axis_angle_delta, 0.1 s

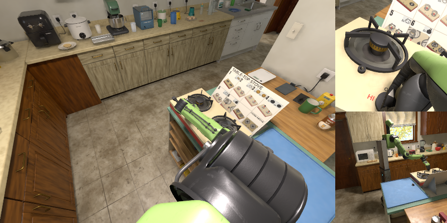R 413 -562 956, 20 -6 -98, -28 -96 0, 17, tips 14 26 124, 14 70 125, 6 45 63, -10 43 56. Base. Head -45 50. Camera 101 -52 1672, 46 -46 -76, -71 -71 0

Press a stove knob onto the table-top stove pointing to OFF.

position: -0.1 -0.1 0.0; rotation: 0.25 0.96 -0.08 0.6; gripper: 0.1; thumb: 0.3 3.4 -1.3; index: 0.6 -3.4 -1.4; middle: 0.0 0.0 0.0; ring: 0.0 0.0 0.0
base: 0.0 0.0 0.0
